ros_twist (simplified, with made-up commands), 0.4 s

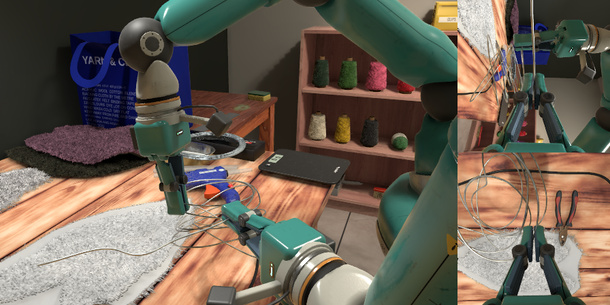R 557 -57 162, -12 12 -99, 42 91 6, 2. L 477 33 192, 48 -88 0, 0 0 100, 1. Camera 504 452 446, -5 -93 -37, -100 6 -2

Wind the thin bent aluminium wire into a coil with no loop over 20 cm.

right_twist: {linear: {x: 0.021, y: -0.094, z: -0.012}, angular: {x: -0.13, y: 0.12, z: -1.89}}
right_gripper: {position: 0.000}
left_twist: {linear: {x: 0.000, y: 0.000, z: 0.000}, angular: {x: 0.00, y: 0.00, z: 0.00}}
left_gripper: {position: 0.000}
